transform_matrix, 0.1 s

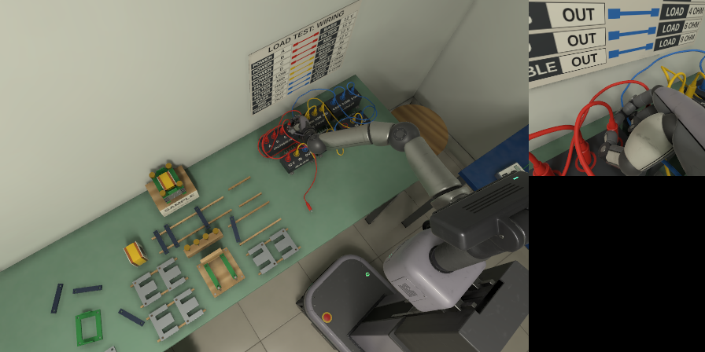R 706 -160 83, 67 29 -68, 41 -91 1, 2, tips 14 28 90, 16 47 92, 6 38 52, -8 36 47. Base. Camera 224 436 1329, 28 -28 -92, -68 -73 1
matrix: 0.621 0.406 0.670 0.706 0.284 -0.914 0.291 -0.160 0.731 0.010 -0.683 0.083; gripper: 0.002; thumb: 0.014 0.028 0.090; index: 0.016 0.047 0.092; middle: 0.006 0.038 0.052; ring: -0.008 0.036 0.047
base: 0.000 0.000 0.000

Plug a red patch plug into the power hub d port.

matrix: 0.624 0.407 0.667 0.704 0.283 -0.913 0.293 -0.158 0.728 0.006 -0.686 0.074; gripper: 0.000; thumb: 0.017 0.047 0.079; index: 0.019 0.030 0.080
